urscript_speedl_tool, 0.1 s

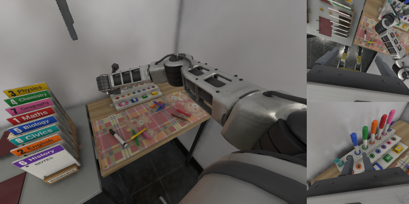R -183 353 562, 3 58 82, 100 -8 1, 28. L -220 42 241, 0 100 0, 81 0 58, 110. Base. Head -36 40. Camera 461, 0 64 77, 100 0 0

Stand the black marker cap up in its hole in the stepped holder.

speedl(in_tool([-0.137, 0.000, -0.167, -0.13, -0.91, -0.74]), a=5) # right
rq_move(191) # right
speedl(in_tool([0.000, 0.000, 0.000, 0.00, 0.00, 0.00]), a=5) # left
rq_move(0) # left
set_base([0.000, 0.000, 0.00])
set_head([0.00, 0.00])
